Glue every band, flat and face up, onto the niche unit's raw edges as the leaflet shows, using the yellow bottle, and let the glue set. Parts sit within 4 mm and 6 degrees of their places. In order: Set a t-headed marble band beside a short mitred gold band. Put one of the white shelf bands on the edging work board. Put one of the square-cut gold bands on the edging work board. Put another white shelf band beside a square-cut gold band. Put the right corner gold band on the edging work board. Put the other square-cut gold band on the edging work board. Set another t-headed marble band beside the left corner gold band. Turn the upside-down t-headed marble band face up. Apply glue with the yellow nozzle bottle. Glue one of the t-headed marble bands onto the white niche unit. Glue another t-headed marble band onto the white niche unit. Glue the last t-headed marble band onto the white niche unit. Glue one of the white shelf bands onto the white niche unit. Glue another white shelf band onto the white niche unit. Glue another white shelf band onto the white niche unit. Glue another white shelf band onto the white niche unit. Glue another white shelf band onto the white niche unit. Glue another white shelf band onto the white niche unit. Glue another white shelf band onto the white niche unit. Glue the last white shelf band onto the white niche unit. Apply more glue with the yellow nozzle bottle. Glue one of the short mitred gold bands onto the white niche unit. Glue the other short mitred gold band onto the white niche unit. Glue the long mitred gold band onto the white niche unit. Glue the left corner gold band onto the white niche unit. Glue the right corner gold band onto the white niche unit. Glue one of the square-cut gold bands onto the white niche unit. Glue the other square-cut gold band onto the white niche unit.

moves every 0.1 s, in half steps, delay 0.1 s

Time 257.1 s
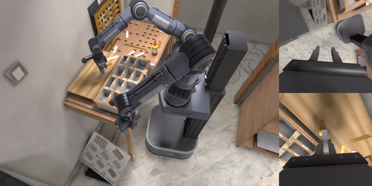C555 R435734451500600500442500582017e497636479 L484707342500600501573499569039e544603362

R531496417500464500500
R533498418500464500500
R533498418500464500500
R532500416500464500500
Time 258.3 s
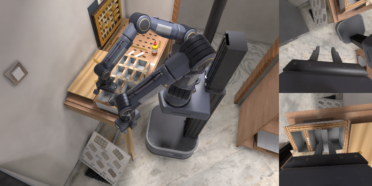C555 R449739411500600500407500537017e498642459 L484707343500600501573499569039e544603362

hold
R502508501
R502516501
R502516501
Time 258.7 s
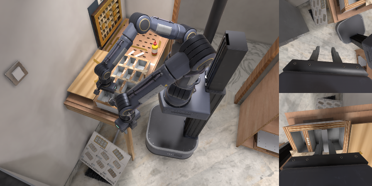C555 R449740411500600500407500537017e498643459 L484707342500600501573499569039e544603362

R502508501500500500514
hold
hold
hold
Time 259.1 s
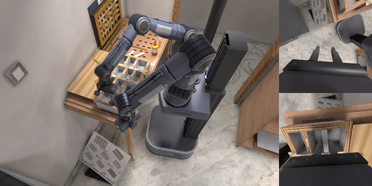C555 R449742411500600500407500537030e498644458 L484707343500600501573499569039e544602362

hold
hold
R502476514
R501458531
R501456562500498500500
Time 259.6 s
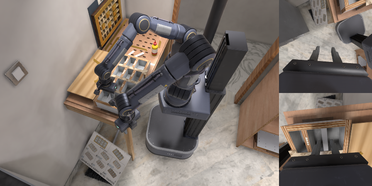C555 R449739413500600500407500537031e498642459 L484707342500600501573499569039e544603362

R500468592500496500500
R498482611500496500500
R501492610500496500500
R502498613
